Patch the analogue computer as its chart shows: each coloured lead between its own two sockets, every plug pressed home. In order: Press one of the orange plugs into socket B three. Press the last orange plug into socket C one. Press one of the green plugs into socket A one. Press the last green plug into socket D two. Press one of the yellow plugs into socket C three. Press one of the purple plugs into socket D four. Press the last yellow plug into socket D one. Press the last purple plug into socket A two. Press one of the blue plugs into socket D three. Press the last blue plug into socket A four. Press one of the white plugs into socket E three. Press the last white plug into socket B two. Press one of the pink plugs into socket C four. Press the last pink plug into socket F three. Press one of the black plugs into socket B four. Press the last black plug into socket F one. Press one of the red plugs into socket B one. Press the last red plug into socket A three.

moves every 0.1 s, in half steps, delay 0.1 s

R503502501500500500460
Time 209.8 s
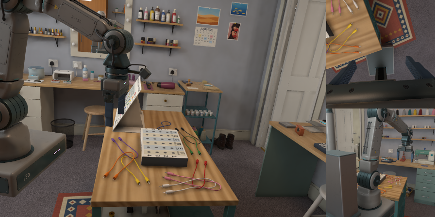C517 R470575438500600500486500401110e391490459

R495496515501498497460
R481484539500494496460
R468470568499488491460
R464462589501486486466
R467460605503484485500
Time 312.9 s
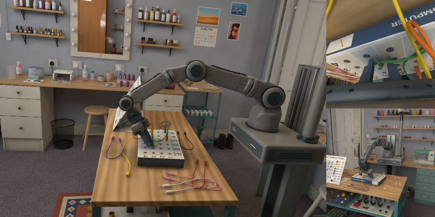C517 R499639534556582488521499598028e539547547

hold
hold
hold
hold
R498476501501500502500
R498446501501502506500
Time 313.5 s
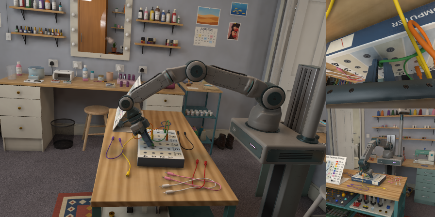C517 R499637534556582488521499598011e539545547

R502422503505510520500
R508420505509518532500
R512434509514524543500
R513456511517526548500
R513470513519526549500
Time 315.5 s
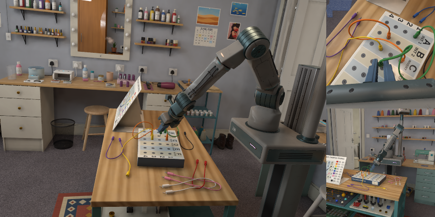C517 R508622544460580545575500566011e581509493

hold
R500502500
hold
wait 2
R497520499500502500500
R499534498498502501500
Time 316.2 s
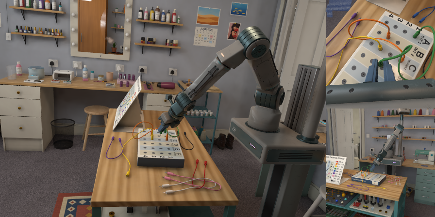C517 R509623544460580545575500566011e580510492

R497538499
R497534499
R497528499
R497522499
R497516499499500498500
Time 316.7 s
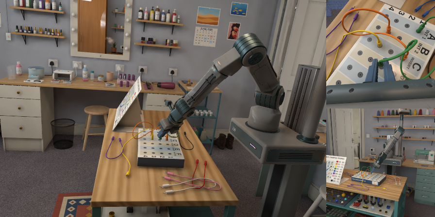C517 R509631544460580545575501566011e577516489

R498512501
R498512501
R497514499
R497514499
R497516499
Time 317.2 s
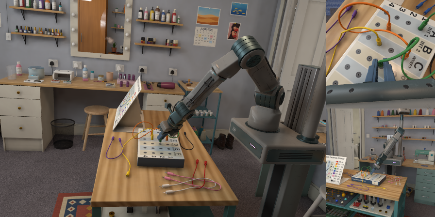C517 R509633544461581544575500566011e576518489

hold
R496510500
hold
hold
R496514500
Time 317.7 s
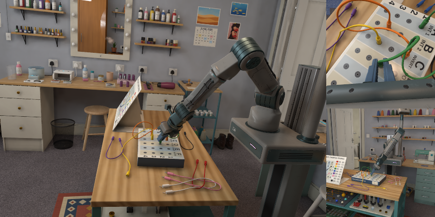C517 R509634544461581544575501566011e576519488

R496522500
R497528499
R497532499501500497500
R497526499
R497524499
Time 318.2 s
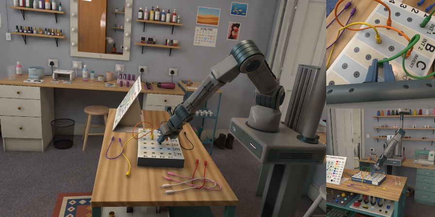C517 R509636544460580545576500566011e576522486

R496518500
R496512500
hold
hold
R496510500499500498510
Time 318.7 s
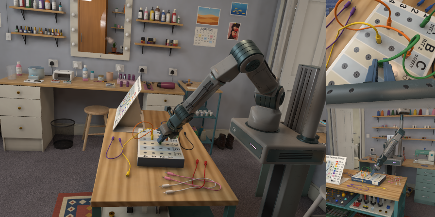C517 R509636544461580545576500566011e575521487

hold
hold
hold
R501498497
R509476488
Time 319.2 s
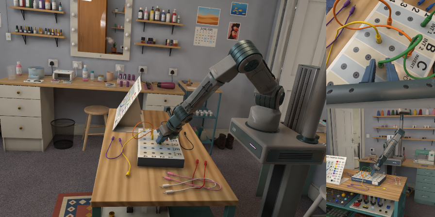C517 R509637544462581545576500565021e575521488

R520450474
R529430467
R531420461
R532412460
R532406460499500498479e591412537
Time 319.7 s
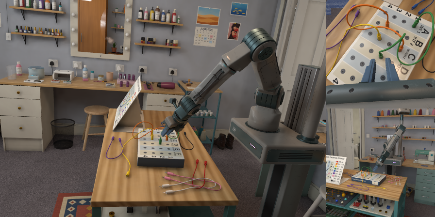C517 R515620536461581545575500566021e592504490

R517404467495488496500e578404573
R497410476491476489500e556406604
R471438494488462484500e519428614
R450470506486454480500e484454611
R437492511487452478500e461476599
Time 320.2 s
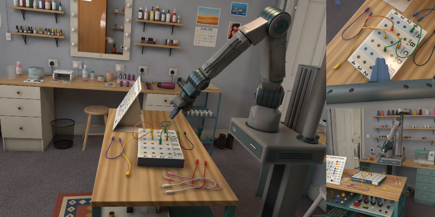C517 R517599530461586533563499577000e600486509

R434506511489450477500e450494585
R432516510490448476500e440508572
R425526511491446473500e427524566
R419534513493442469500
R418542514496442470500
